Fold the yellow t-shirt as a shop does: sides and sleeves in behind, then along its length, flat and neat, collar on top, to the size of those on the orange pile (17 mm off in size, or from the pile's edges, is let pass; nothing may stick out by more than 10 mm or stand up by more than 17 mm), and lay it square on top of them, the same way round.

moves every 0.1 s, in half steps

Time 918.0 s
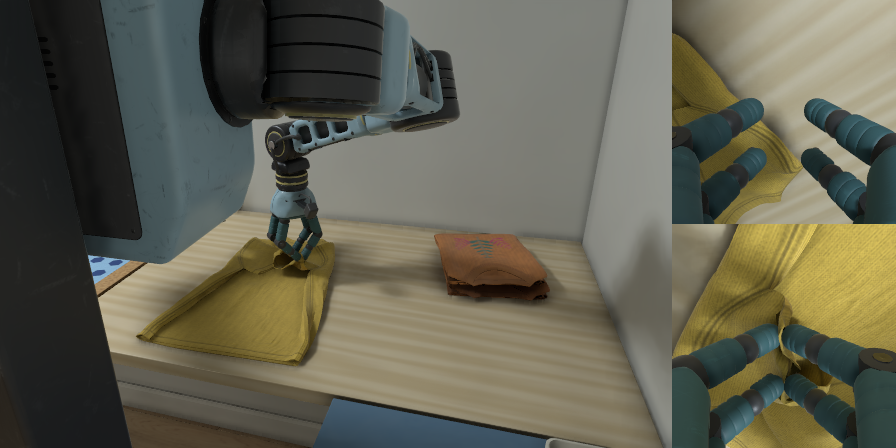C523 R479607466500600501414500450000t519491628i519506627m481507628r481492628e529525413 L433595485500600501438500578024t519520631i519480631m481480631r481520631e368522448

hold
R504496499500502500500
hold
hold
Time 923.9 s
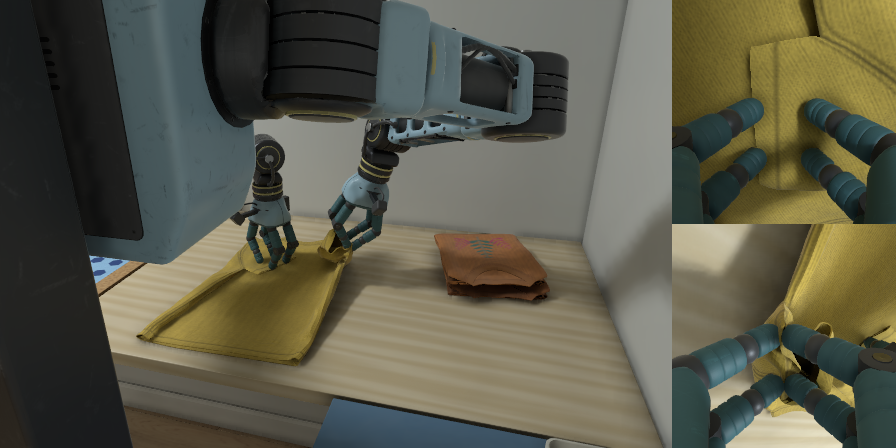C523 R505599462467594508408469475000t519491628i519506627m481507628r481492628e555525391 L466616476500600500426500567024t519520631i519480631m481480631r481520631e401535445

hold
L497500497
Lt500497499i500504499m500505499r500495499
Lt500491497i500513496m500514495r500486495
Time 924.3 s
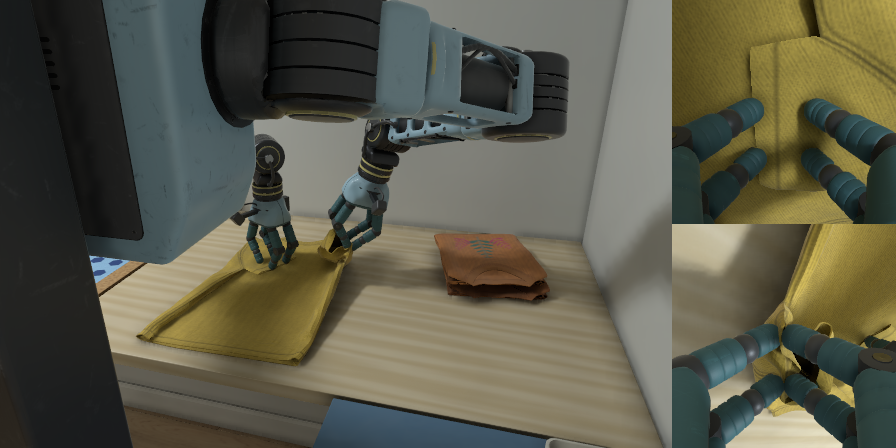C523 R505599462467594508408469476000t519491628i519506627m481507628r481492628e555525391 L466616476500600500426500567023t519519631i519480631m481481631r481519631e400535445

Lt500485494i500522491m500522490r500477490
Lt500487495i500519492m500519491r500480491
Lt500490496i500515493m500515493r500485493
Lt500493498i500509496m500512495r500488495
Lt500487495i500518491m500520490r500480489
Lt500486494i500519490m500522488r500478488
Lt500479488i500529480m500531478r500468478
Lt500477486i500531477m500533475r500466475
Li500532477m500534475r500465474
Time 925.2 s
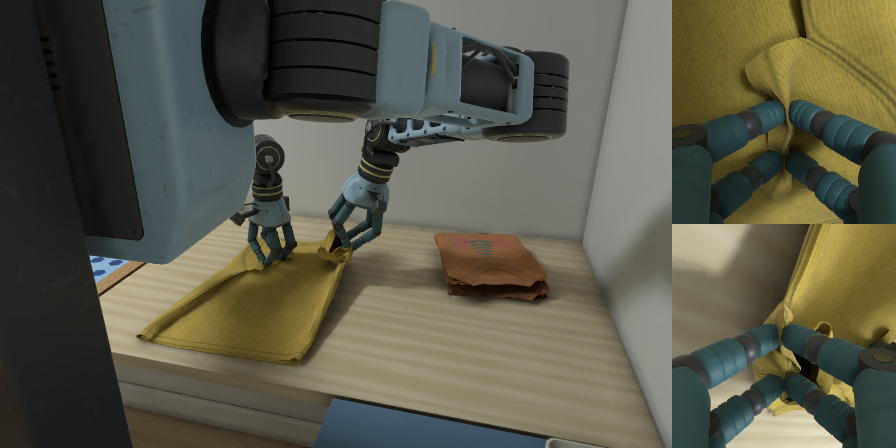C523 R505599462467594508408469476000t519491628i519506627m481507628r481492628e555525391 L466616476500600500426500567000t519509628i519493627m481492628r481508628e400535445

hold
hold
Lt500477486i500532476m500534474
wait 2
L499494499
L499490499
L499486499
L501486499
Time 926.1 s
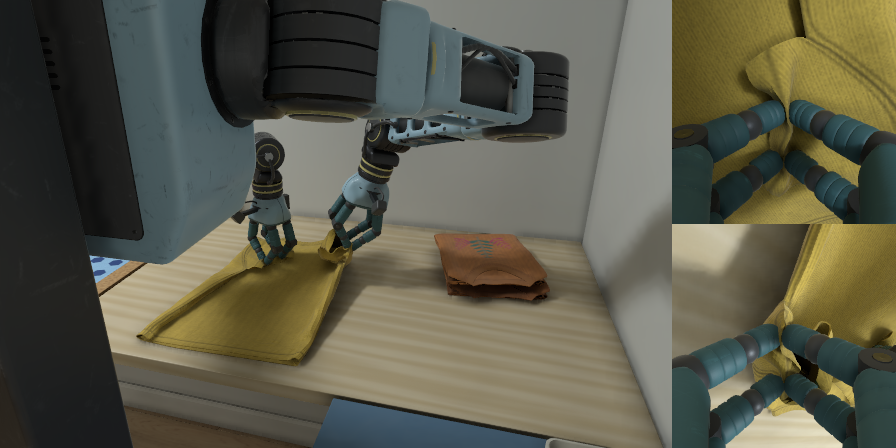C523 R505599462467594508408469476000t519491628i519506627m481507628r481492628e555525391 L466614476500600500426500567000t519509628i519493627m481492628r481508628e400534446

L503486497
L506486497
L511486497
L518486496
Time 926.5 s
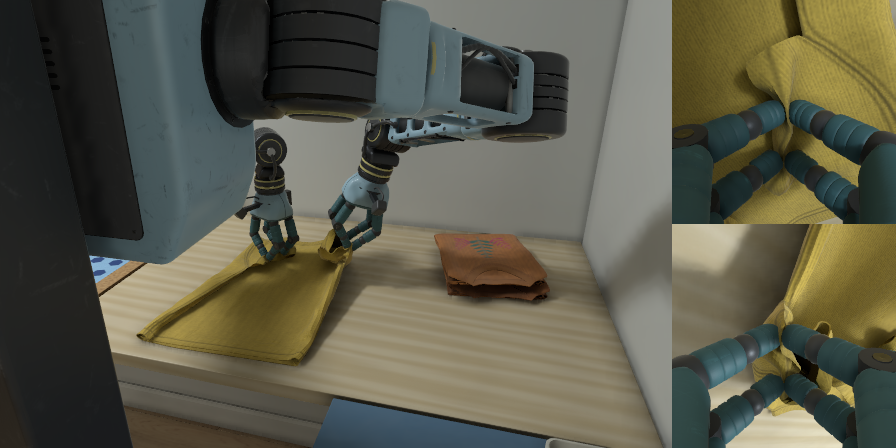C523 R505599462467594508408469476000t519491628i519506627m481507628r481492628e555525391 L467612476500600500426500567000t519509628i519493627m481492628r481508628e401533446

L523488495
L524490493
L524496493
L523502495
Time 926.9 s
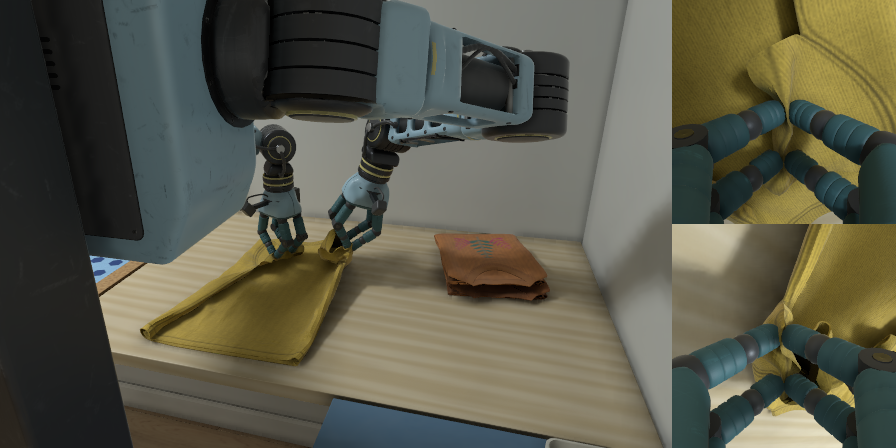C523 R505599462467594508408469476000t519491628i519506627m481507628r481492628e555525391 L471611476500600500426500567000t519509628i519493627m481492628r481508628e405533445

L518506496
L516510496501500499500
L513510496
L510512496
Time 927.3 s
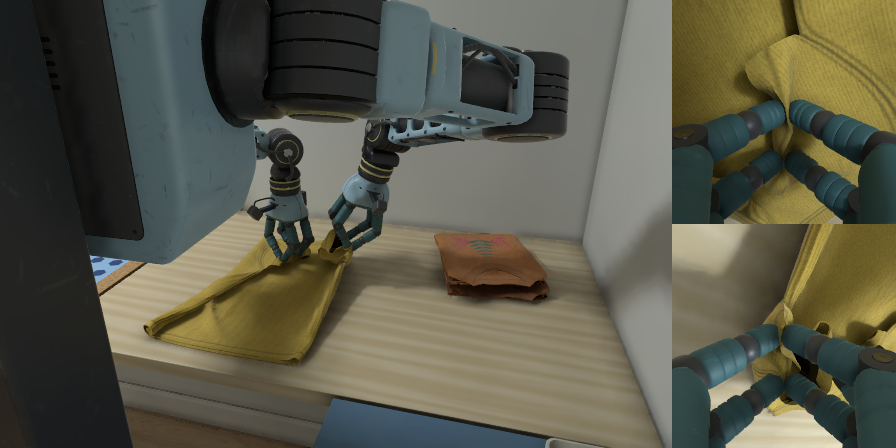C523 R505599462467594508408469476000t519491628i519506627m481507628r481492628e555525391 L475613475500600501426500567000t519509628i519493627m481492628r481508628e409534443

L509510497
L506510497
hold
hold
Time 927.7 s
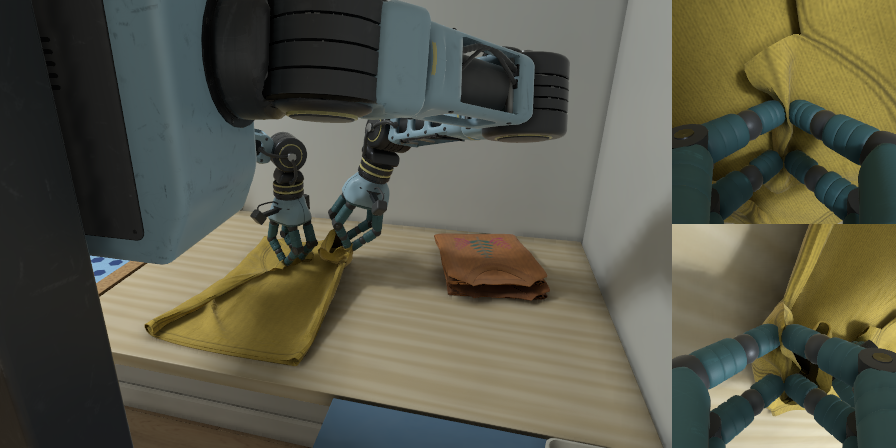C523 R505599462467594508408469476000t519491628i519506627m481507628r481492628e555525391 L476615475500600501426500567000t519509628i519493627m481492628r481508628e411535442

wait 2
L499492499
L499486499
L499478499
L497476497
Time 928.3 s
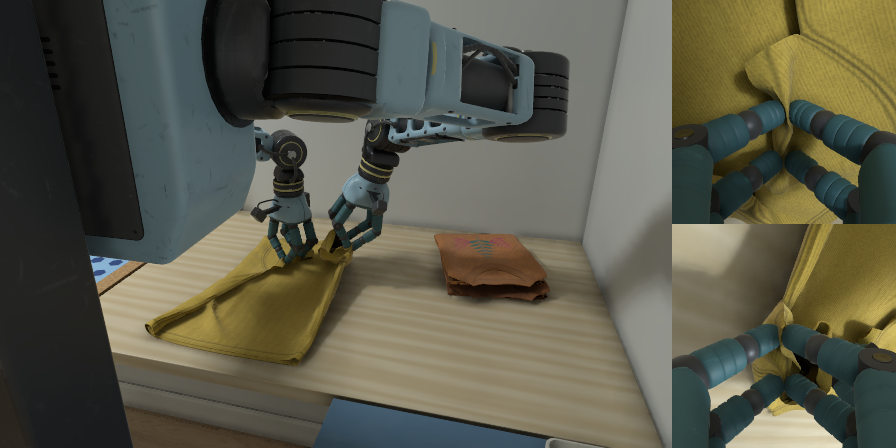C523 R505599462467594508408469476000t519491628i519506627m481507628r481492628e555525391 L477613475500600501426500567000t519509628i519493627m481492628r481508628e411534442

L497476497
L497478497
L499482499
L501488496
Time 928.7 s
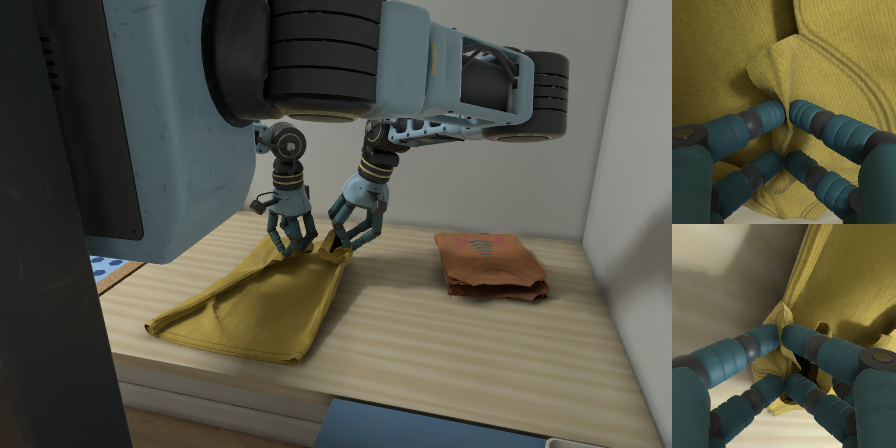C523 R505599462467594508408469476000t519491628i519506627m481507628r481492628e555525391 L477610475500600501426500567000t519509628i519493627m481492628r481508628e410532443

L506498494
L510506493
L510514493
L507516496
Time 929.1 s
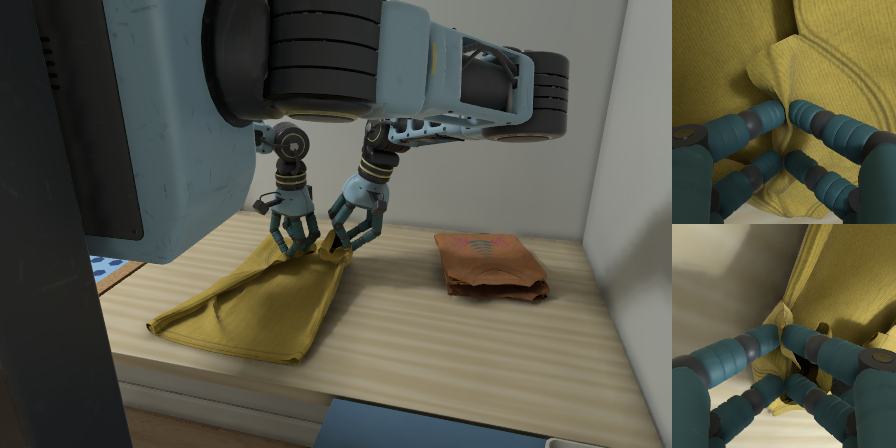C523 R505599462467594508408469476000t519491628i519506627m481507628r481492628e555525391 L478610474500600501426500567000t519509628i519493627m481492628r481508628e412532442

L503518497
L500518497
L497516497
L497514497
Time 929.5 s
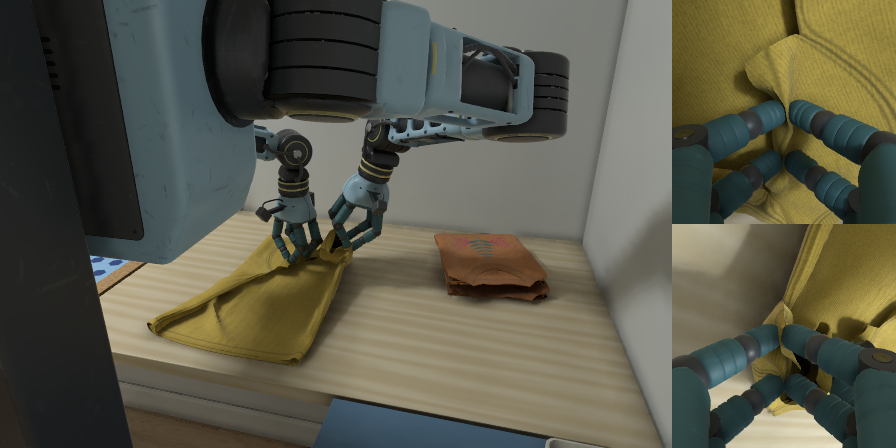C523 R505599462467594508408469476000t519491628i519506627m481507628r481492628e555525391 L479613474500600501426500567000t519509628i519493627m481492628r481508628e414534441

hold
hold
L499500499
hold
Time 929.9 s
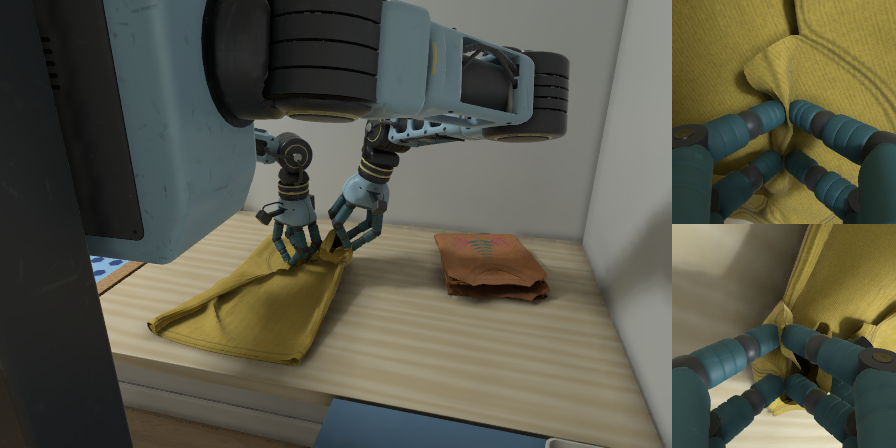C523 R505599462467594508408469476000t519491628i519506627m481507628r481492628e555525391 L479615474500600501426500567000t519509628i519493627m481492628r481508628e414535441

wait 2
Lt500479488i500529480m500532478r500468477
Lt500482490i500525484m500528482r500472482
Lt500483492i500523486m500526484r500474484
Lt500489495i500516492m500519490r500481490
Lt500499500i500502500m500504499r500496499
Lt500507502i500491503m500493502r500507502
Lt500508503i500489504m500490503r500509503
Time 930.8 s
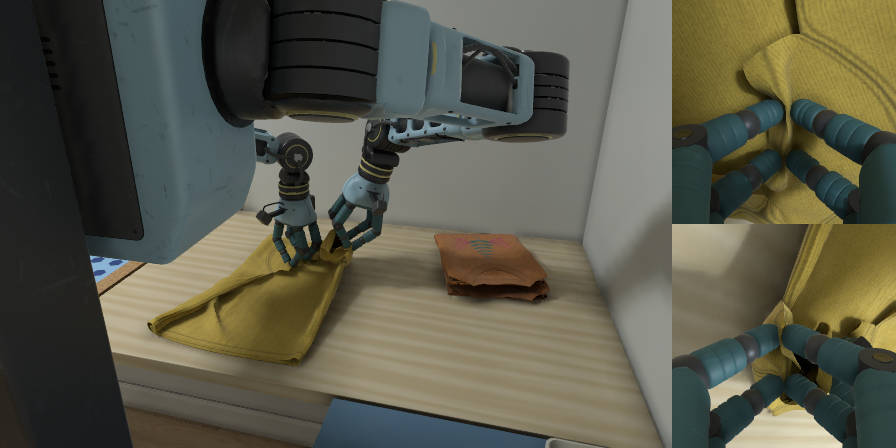C523 R505599462467594508408469476000t519491628i519506627m481507628r481492628e555525391 L479615474500600501426500567007t519513630i519490629m481489629r481511629e414535440

Lt500508502i500489503m500489503r500510503
Lm500494501r500506501
Lt500501500i500498500
L497494497t500503500i500497500m500497500r500504500
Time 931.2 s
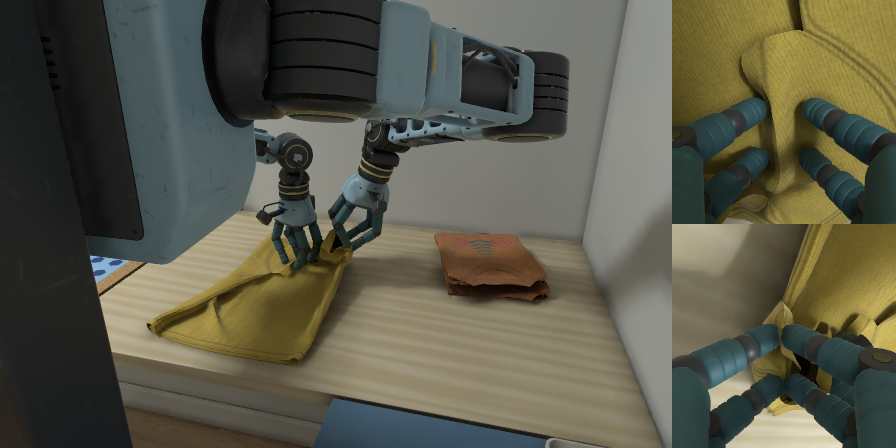C523 R505599462467594508408469476000t519491628i519506627m481507628r481492628e555525391 L479615474500600501426500567021t519519631i519482631m481482631r481518631e414535440

L497486497r500503500
L496476499
L494470497
L493466499
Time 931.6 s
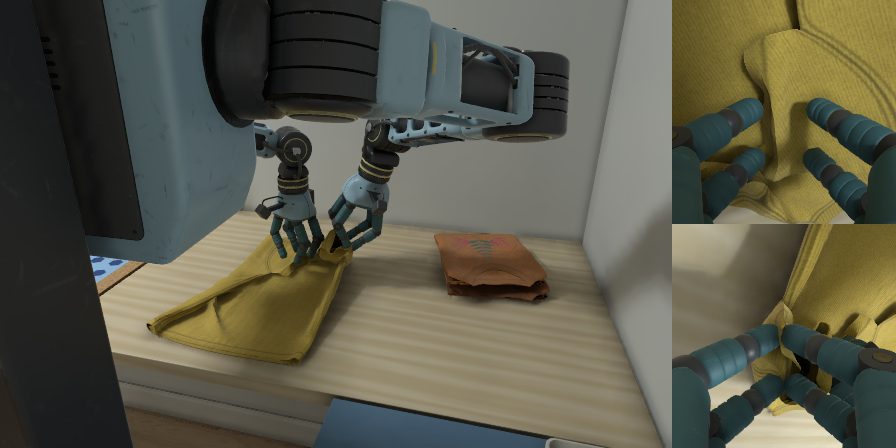C523 R505599462466594508408469476000t519491628i519506627m481507628r481492628e555525391 L479612474500600501426500567026t519521631i519479631m481479631r481521631e413533442

L493468499
L490468498
L487468496
L480468494500498500500
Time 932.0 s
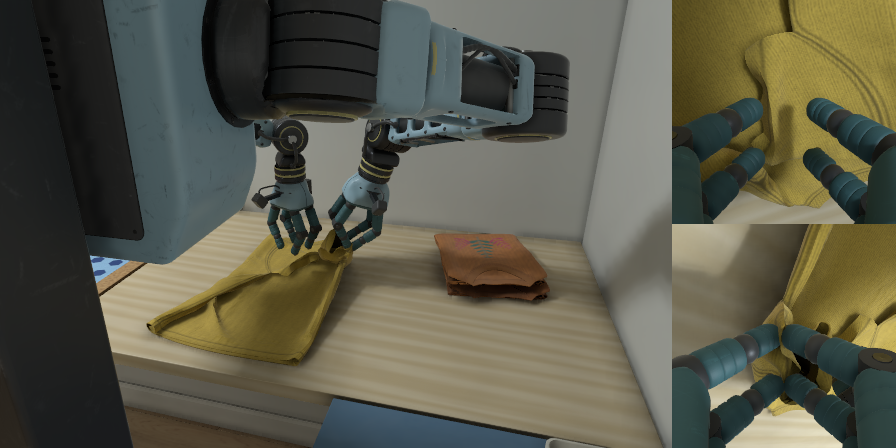C523 R505599462466594508408469476000t519491628i519506627m481507628r481492628e555525391 L478606474500600501426500567026t519521631i519479631m481479631r481521631e410531444

L472468488
L462468484
L451468475500498500500
L439468470499496501500
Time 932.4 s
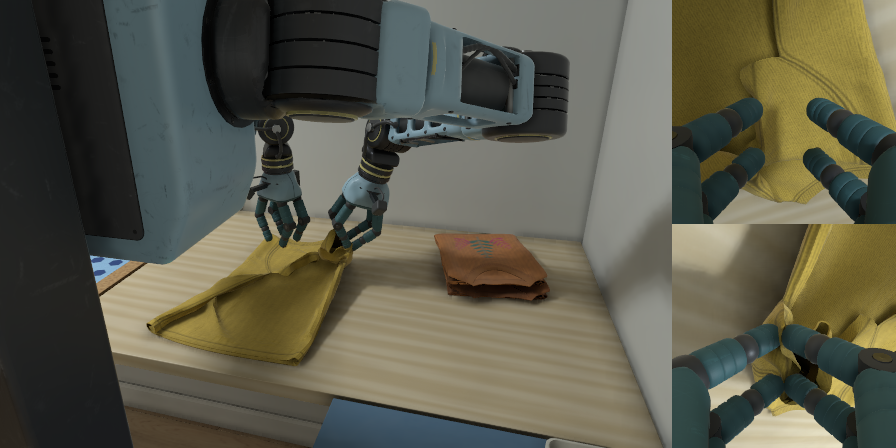C523 R505599462466594508408469476000t519491628i519506627m481507628r481492628e555525391 L472601472500600501425499567026t519521631i519479631m481479631r481521631e401528447

L432470465
L428474461e422480512
Re497496506 L427482460497498500500
L425488458499496501500
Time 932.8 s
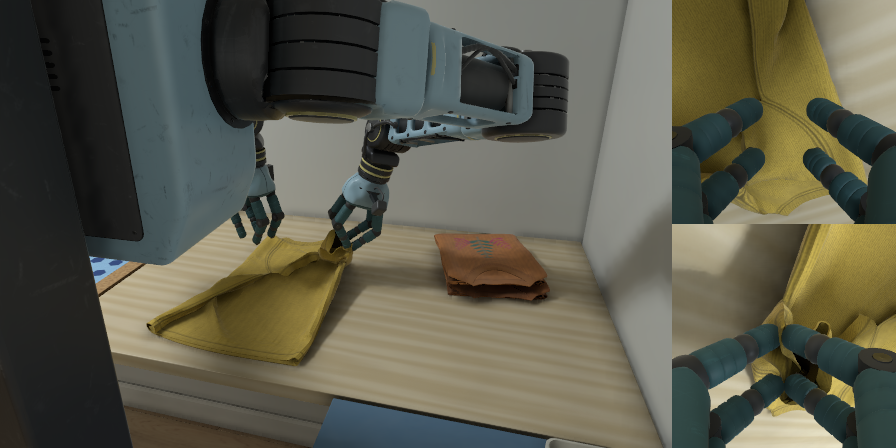C523 R505599462467594508408469476000t519491628i519506627m481507628r481492628e555525391 L459596465500600501424499565026t519521631i519479631m481479631r481521631e387525450

L424494457
L420496455499496501500
L416498454499496501500
L414498452497494500500
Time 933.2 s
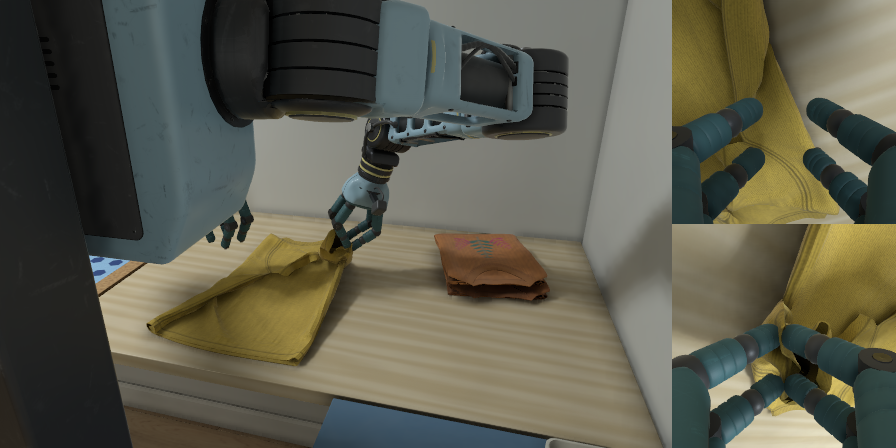C523 R505599462466594508408469476000t519491628i519506627m481507628r481492628e555524391 L446595458500600501422499563026t519521631i519479631m481479631r481521631e373523449

L416498448
L418498448499496501500
L426500447499496501500
L435500446499496501500
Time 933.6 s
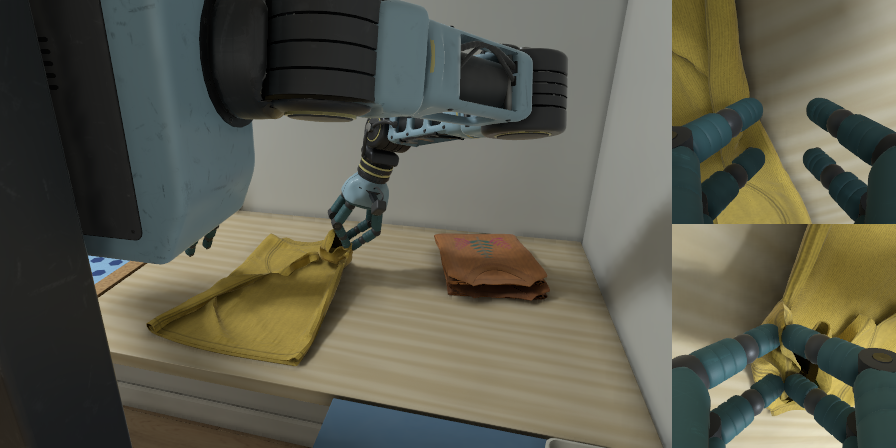C523 R505599462467594508408469476000t519491628i519506627m481507628r481492628e555524391 L432595449500600501421500561026t519521631i519479631m481479631r481521631e359523444

L448500444499496501500
L460500444500496500500
L472502446
L481506446
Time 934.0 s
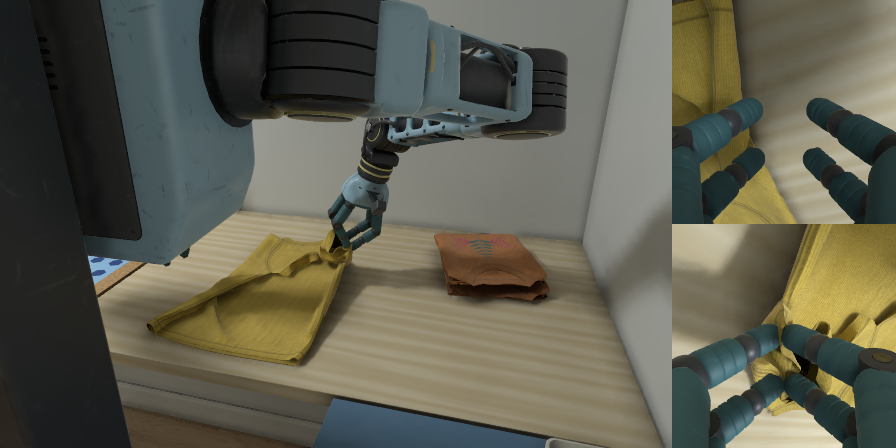C523 R505599462467594508408469476000t519491628i519506627m481507628r481492628e555524391 L426595441501600501420500559026t519521631i519479631m481479631r481521631e351523440

L491510448499502501500
L498514449e506506503
L506516452
L509518455500502500500
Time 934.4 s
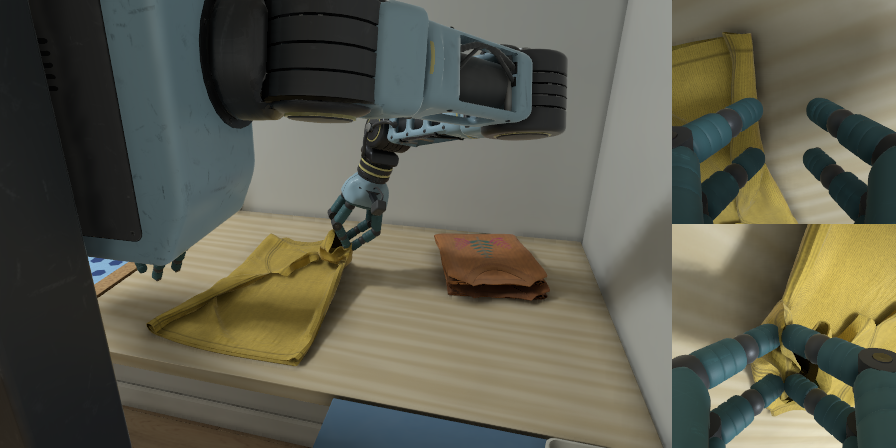C523 R505599462467594508408469476000t519491628i519506627m481507628r481492628e555524391 L424597433500600501420499560026t519521631i519479631m481479631r481521631e351524440

L512518458
L512518461
L513516462500502500500
L513516465
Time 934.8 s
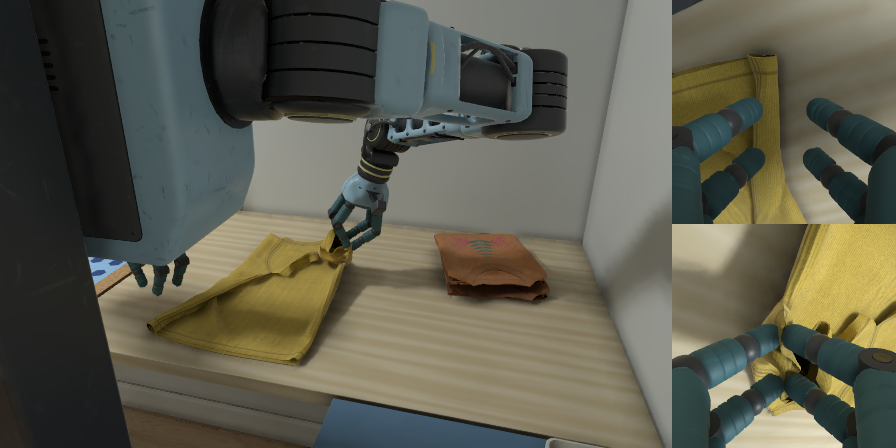C523 R505599462467594508408469476000t519491628i519506627m481507628r481492628e555524391 L427601425500600501421499561026t519521631i519479631m481479631r481521631e354527441

L514516466
L514514469
L510510479
L504504487
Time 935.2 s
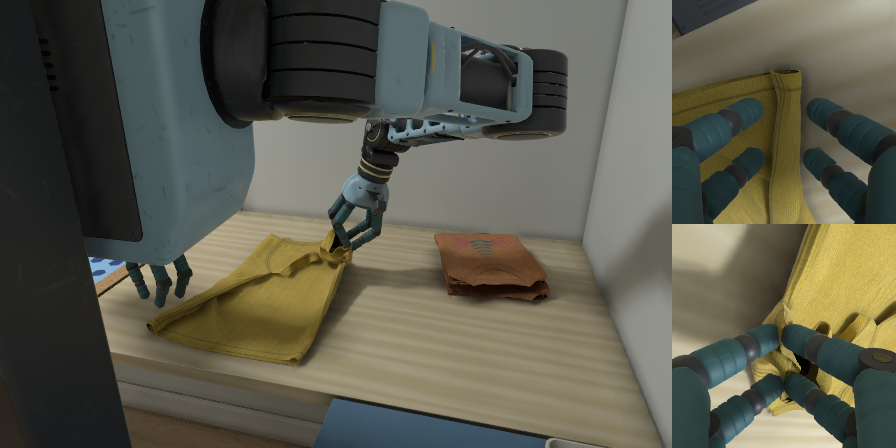C523 R505599462467594508408469476000t519491628i519506627m481507628r481492628e555524391 L429603421500600501421499561026t519521631i519479631m481479631r481521631e358531442

hold
hold
hold
R493494499500500497500
R486490500499500496500
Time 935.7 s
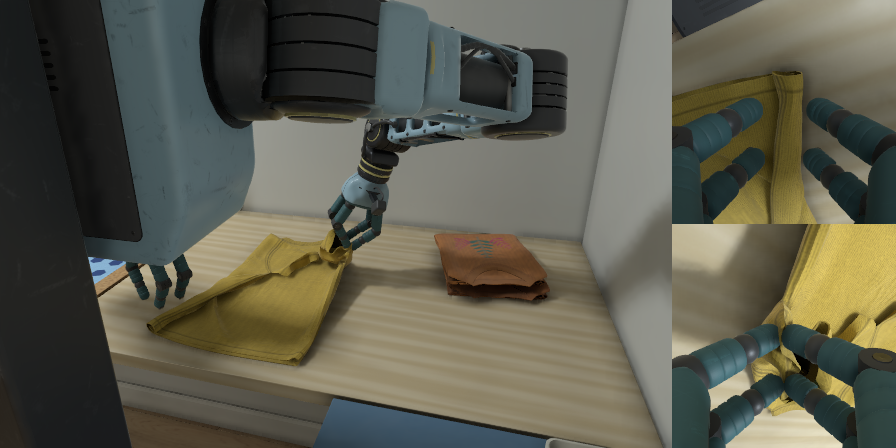C523 R505599462467594508408470476000t519491628i519506627m481507628r481492628e555524392 L429603421500600501421499561026t519521631i519479631m481479631r481521631e358531442

R479488501499500493500
R476486501499500493500
R473486501500500492500
R469484503499500490500
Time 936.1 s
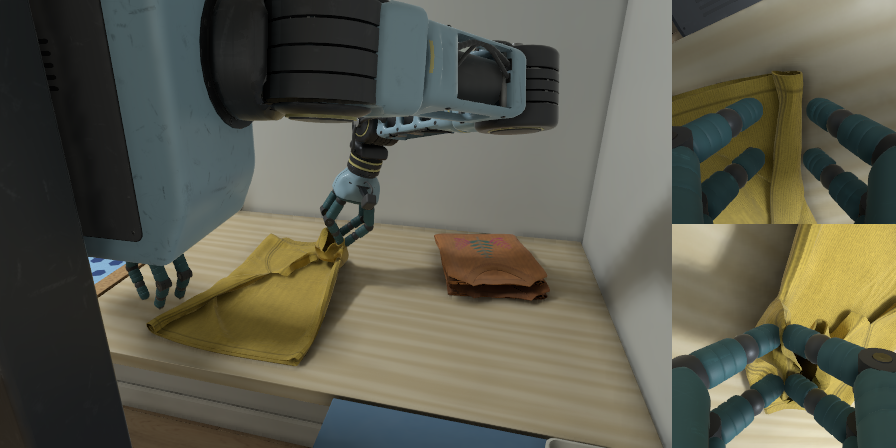C523 R501597463471595507407473476000t519491628i519506627m481507628r481492628e553523394 L429603421500600501421499561026t519521631i519479631m481479631r481521631e358531442

R467486504499500490500
R463488505497500489500
R457492508497500486500
R453496509497498486500
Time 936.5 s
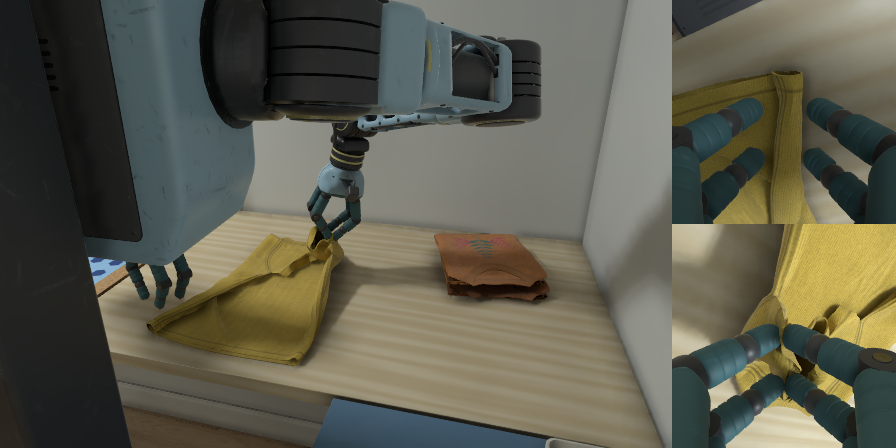C523 R495595464477597506405479476000t519491628i519506627m481507628r481492628e550522399 L429603421500600501421499561026t519521631i519479631m481479631r481521631e358531442

R448502512497498483500
R446506514497496483500
R445512515496496482500
R445516515496496482500
